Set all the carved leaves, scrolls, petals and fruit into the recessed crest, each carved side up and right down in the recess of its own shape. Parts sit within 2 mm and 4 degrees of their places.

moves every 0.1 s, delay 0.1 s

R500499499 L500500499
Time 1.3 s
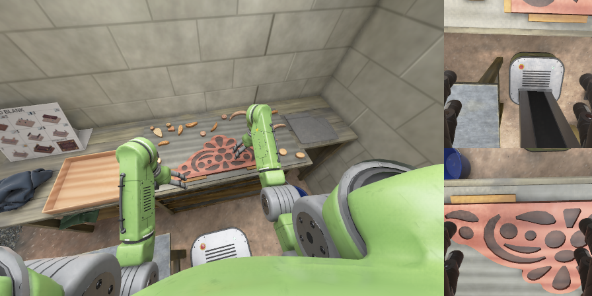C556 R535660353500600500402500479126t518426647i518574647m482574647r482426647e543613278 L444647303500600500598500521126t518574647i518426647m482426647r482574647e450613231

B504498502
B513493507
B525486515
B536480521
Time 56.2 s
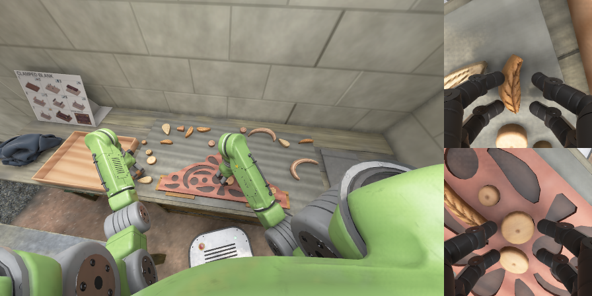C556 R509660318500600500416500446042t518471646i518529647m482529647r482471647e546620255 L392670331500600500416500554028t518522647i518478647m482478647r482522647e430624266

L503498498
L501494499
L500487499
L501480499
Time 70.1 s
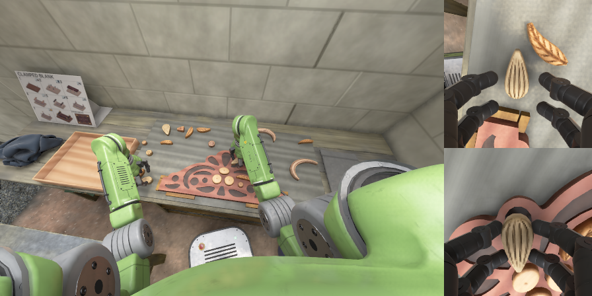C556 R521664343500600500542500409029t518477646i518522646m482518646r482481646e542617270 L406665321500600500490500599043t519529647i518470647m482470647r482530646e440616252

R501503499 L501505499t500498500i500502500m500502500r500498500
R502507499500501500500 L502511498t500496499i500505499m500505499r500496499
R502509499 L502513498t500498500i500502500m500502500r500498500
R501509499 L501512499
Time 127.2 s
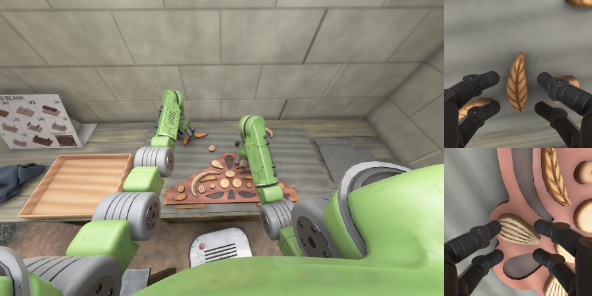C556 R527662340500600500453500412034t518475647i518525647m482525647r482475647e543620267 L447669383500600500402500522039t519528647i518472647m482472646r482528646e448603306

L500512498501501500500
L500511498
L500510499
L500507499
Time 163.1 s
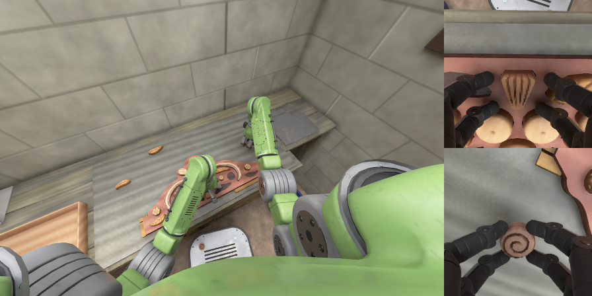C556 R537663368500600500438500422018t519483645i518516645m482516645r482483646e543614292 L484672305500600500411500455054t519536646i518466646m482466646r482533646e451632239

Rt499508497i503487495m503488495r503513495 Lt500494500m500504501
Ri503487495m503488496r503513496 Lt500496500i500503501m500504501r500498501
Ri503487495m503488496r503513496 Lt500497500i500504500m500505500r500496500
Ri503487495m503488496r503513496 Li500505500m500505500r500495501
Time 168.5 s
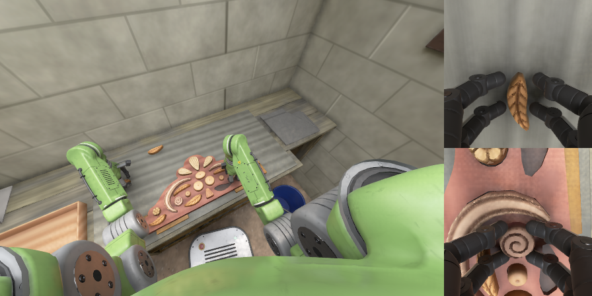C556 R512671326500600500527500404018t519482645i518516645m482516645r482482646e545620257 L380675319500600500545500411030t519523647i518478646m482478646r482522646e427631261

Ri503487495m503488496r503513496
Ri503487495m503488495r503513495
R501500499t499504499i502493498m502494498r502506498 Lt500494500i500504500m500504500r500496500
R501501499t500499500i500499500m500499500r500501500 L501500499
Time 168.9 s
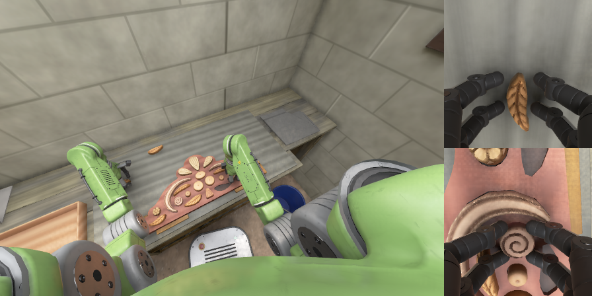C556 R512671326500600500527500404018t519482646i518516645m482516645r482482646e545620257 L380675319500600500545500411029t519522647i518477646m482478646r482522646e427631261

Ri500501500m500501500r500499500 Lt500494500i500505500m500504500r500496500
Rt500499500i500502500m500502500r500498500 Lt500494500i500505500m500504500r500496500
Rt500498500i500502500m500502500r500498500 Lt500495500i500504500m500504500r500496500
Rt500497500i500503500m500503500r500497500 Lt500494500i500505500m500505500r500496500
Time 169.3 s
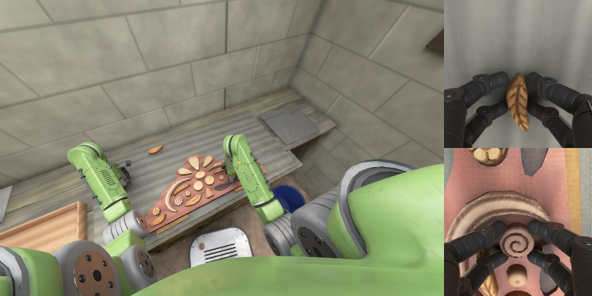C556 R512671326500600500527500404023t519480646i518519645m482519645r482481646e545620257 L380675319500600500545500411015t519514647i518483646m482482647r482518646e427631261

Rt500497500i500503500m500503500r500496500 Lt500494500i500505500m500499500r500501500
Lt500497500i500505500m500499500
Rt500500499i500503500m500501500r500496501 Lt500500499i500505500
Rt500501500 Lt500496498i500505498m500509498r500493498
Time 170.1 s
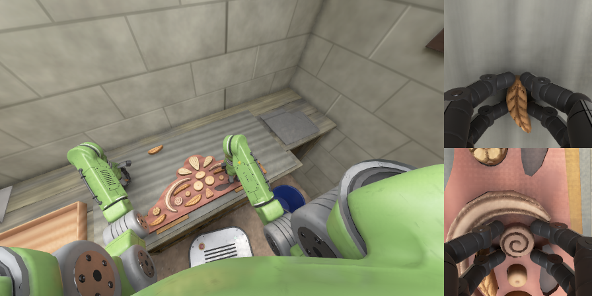C556 R512670326500600500527500404028t519478646i518522645m482521645r482476647e545619257 L380675319500600500545500411003t519509646i518489646m482483646r482517646e427631261

R501476500t500499500m500501500r500498500 L501481499i500510496m500513495
R501469498t500498501i500501501m500502501r500499500e498492505 L501477499m500514495
R503469501500501500500i500502501m500503501e497495507 L506478500500503500500r500487495e498491503
R506476506500503500500t500498501i500502501 L515482500500509500500t500492497
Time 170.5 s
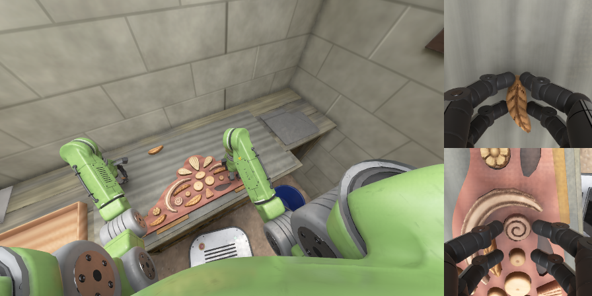C556 R513659326500600501526501403031t519477647i518524646m482523646r482475647e544617259 L381667319500600500544500410003t519509646i518489646m482483647r482517646e427628262

R510484511500505500500e496496512 L526488501500516500500t500492496i500511495m500516494r500485494
R516489517500506500500 L538491502500523500500t500491496i500512495
R521494521500508500500 L549495503500530500500i500513494m500517493r500484494
R525498524500510500500 L557498503500536500500t500491496i500514494m500518493r500483493
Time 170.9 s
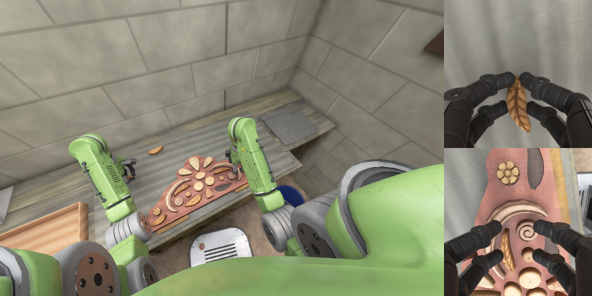C556 R519655333500600500517500401033t519476647i518524646m482524646r482475647e543616264 L397663320499600500511501401003t519508646i518489646m482483647r482516646e435627258

R527499525500511500500 L561499504500538500500
R528500524500512499500 L563500504499539499500
R530500521501512499500 L562500503499539499500i500513494
R533499517501511500500 L562500503500539499500
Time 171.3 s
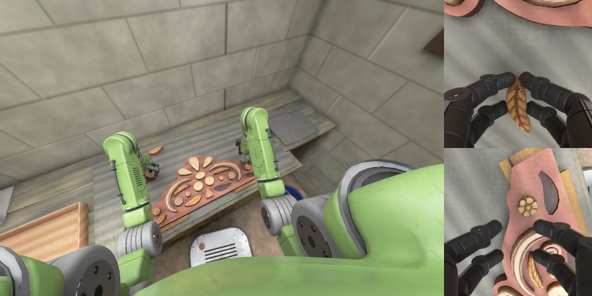C556 R531655344500600500499500400033t519476647i518524646m482524646r482475647e543615272 L423663321499600500454500411003t519508646i518489646m482483647r482516646e444627252

R535499510500511500500 L563500503500540499500
R536499504501511499500 L562500503500540499500
R537499500501511499500 L562500503500539499500
R538499497500511500500 L563500503500539499500
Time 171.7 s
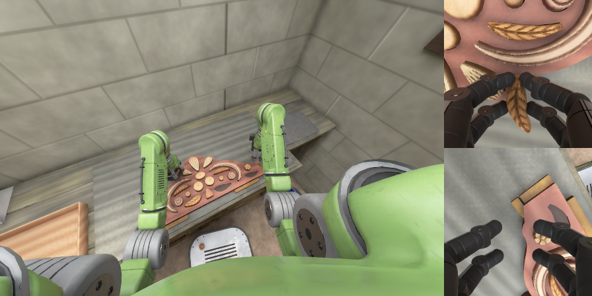C556 R547655347500600500482500402033t519476647i518524646m482524646r482475647e546615274 L450663323499600500412499453003t519508646i518489646m482483647r482516646e450626250

R537499496500511500500 L562500503500539499500
R536500494500511499500 L562500503500539499500
R536500492500511499500 L562500503500539499500
R536499491500511499500 L562500503500539499500
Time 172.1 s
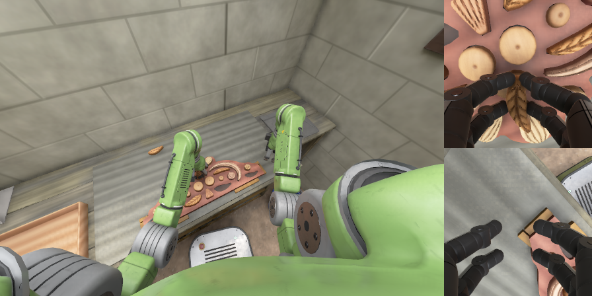C556 R564655345499600500466500406033t519476647i518524646m482524646r482475647e549615273 L477664324499600500401499511003t519508646i518489646m482483647r482516646e456624254

R536499489500511499500 L562500503500539499500
R536499488500511500500 L562501503500539499500
R535499488500511500500 L562501503500539499500
R534499487500511499500 L562501503501539499500
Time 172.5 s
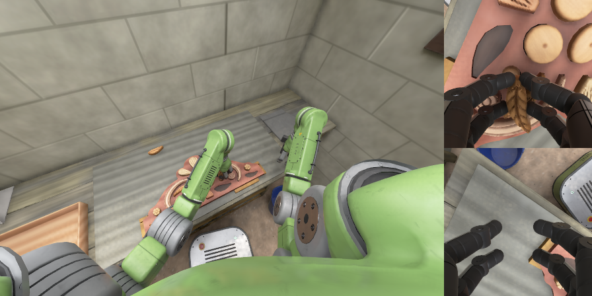C556 R580655340499600500450500413033t519476647i518524646m482524646r482475647e553615272 L505664326499600499424499565003t519508646i518489646m482483647r482516646e467621262

R533499487500511499500 L559502503501538499500
R529499488500510499500 L552502502500533499500
R523499490500507499500 L542501502500527498500i500512495m500519492
R517499492500505499500 L532501502501521498500
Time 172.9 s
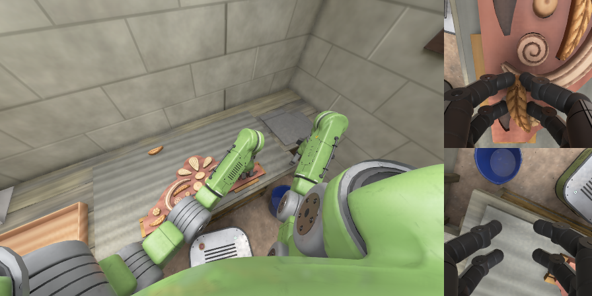C556 R592655336500600500438500422033t519476647i518524646m482524646r482475647e555615272 L527666327499600499466500594003t519508646i518489646m482483647r482516646e479616269

R511499494500504500500 L522501501501515499500
R507499495500503500500 L514500500500509499500
L507499500500505499500
R500499498
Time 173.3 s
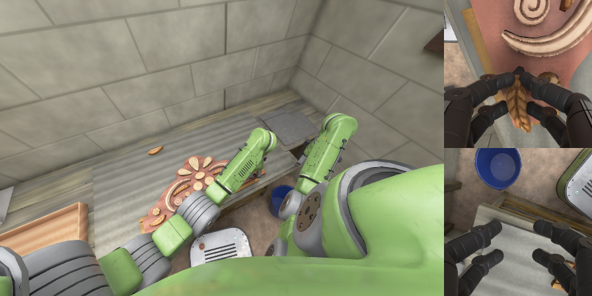C556 R596655334500600500434500424033t519476647i518524646m482524646r482475647e556615272 L535666328499600500482500598003t519508646i518489646m482483646r482516646e483614271

L500499500501500499500
hold
hold
hold
hold
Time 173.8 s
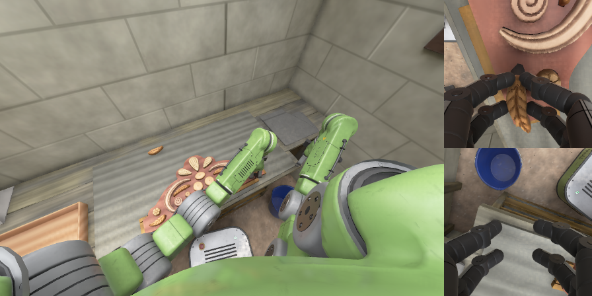C556 R597655334500600500435500424033t519476647i518524646m482524646r482475647e556615272 L535666328500600500482500598003t519508646i518489646m482483646r482516646e483615271

R498499499 L498500498
hold
L498499499
hold
hold
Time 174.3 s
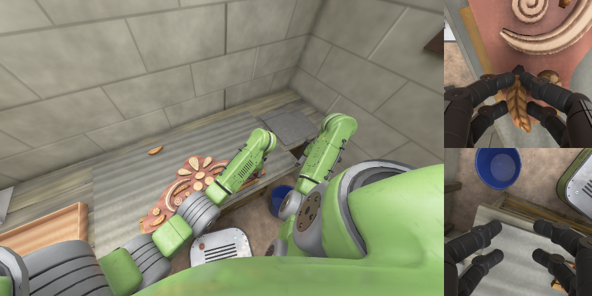C556 R596655334500600500435500424033t519476647i518524646m482524646r482475647e556615272 L535666328500600500482500598003t519508646i518489646m482483646r482516646e483615271

L498503499500503500500
L496507499500505500500
L496509499500505500500
L497509500500504500500
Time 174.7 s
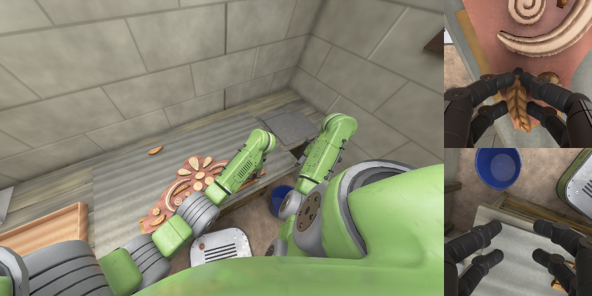C556 R596655334500600500435500424033t519476647i518524646m482524646r482475647e556615272 L534668328500600500486500599003t519508646i518489646m482483646r482516646e482616271

L498508500i500511496r500482492
L499507499
L499505498
L499503498
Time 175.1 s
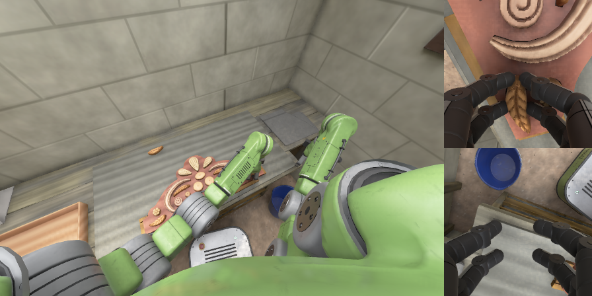C556 R596655334500600500435500424033t519476647i518524646m482524646r482475647e556615272 L533672328500600500489500599003t519508646i518489646m482483646r482516646e482617271

hold
hold
L499501499t500495498i500506498m500510497r500491497
Lt500499500i500501500m500500501r500499500
L499502499t500501500i500499500m500499500r500501500
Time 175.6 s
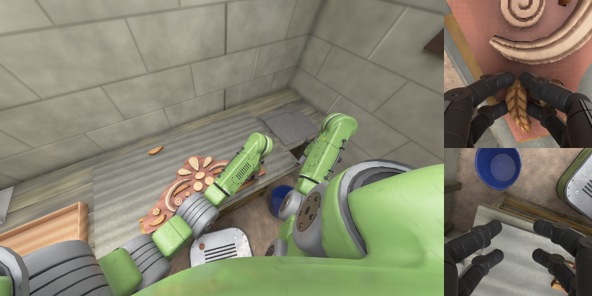C556 R596655334500600500435500424033t519476647i518524646m482524646r482475647e556615272 L533673328500600500489500599003t519509646i518489646m482483646r482517646e482617271

Lt500502500i500498500m500498500r500501500
Li500498500m500497500r500501500
Lt500503500i500497500m500497500r500502500
Lt500513500i500489500m500490500r500510500
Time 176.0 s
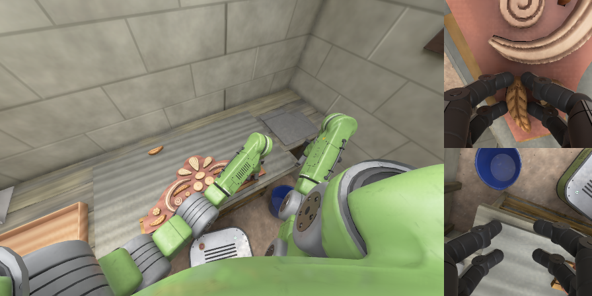C556 R596655334500600500435500424033t519476647i518524646m482524646r482475647e556615272 L533673328500600500489500599007t519510646i518487646m482481646r482518646e482617271

L499501499t500516500i500487500m500489500r500512500
L499496499t500515500i500487500m500488500r500513500
L498490499t500510500i500491501m500492501r500512501
L498485499t500500501i500499501m500500501r500503502
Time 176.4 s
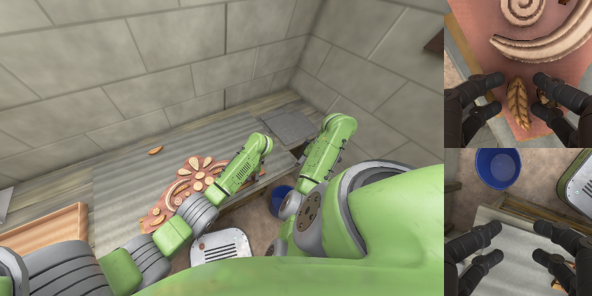C556 R596655334500600500435500424033t519476647i518524646m482524646r482475647e556615272 L533671328500600500489500599035t519526646i518475646m482471646r482526646e482617271

L497483500i500503501m500504501r500498501
L490486502500499500500t500496500i500504500m500505500
L481489505500498500500t500497500m500506500r500494500
L468492509500497500500t500497499i500504499m500504499r500496499
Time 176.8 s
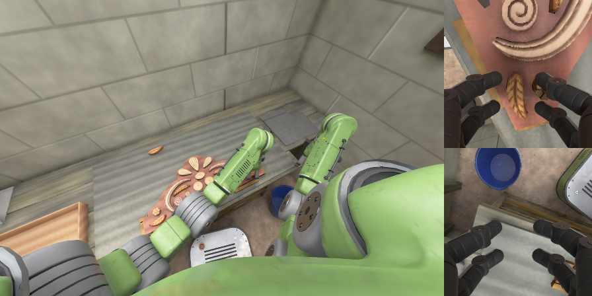C556 R596655334500600500435500424033t519476647i518524646m482524646r482475647e556615272 L530666329500600500488500599032t519525647i518476647m482473647r482527647e480615271

L457495512500495500500t500492498i500511497m500510497r500490497
L447498515500494500500t500499500i500502500m500502500r500498500
L441499518500493501500i500497501r500501501
L438500518500493501500
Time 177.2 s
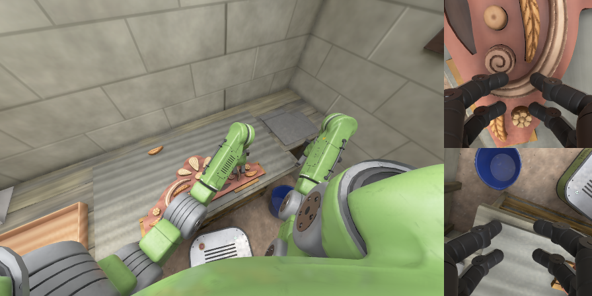C556 R596655334500600500435500424033t519476647i518524646m482524646r482475647e556615272 L510664335501600500480500598022t519520646i518482646m482479646r482520646e469617270

L439500518500493501500
L439500518500492501500i500499500
L438499518500492501500
L438499518500493501500
